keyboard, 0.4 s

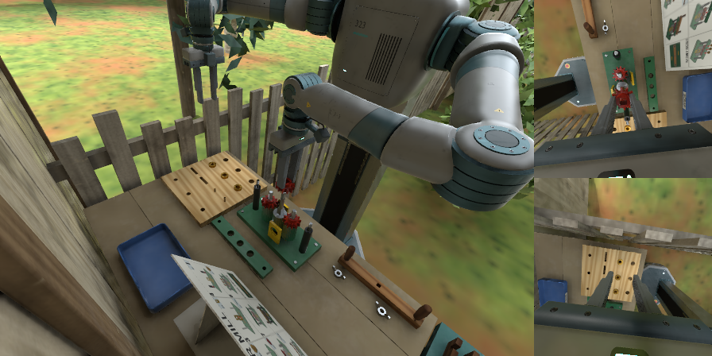R -184 389 863, 0 100 0, 73 0 68, 45. L 95 463 523, 0 100 -1, -74 -1 -67, 31. Base. Camera 683, 6 66 75, 100 -9 0

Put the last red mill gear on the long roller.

L> d1 f4 w1 x31
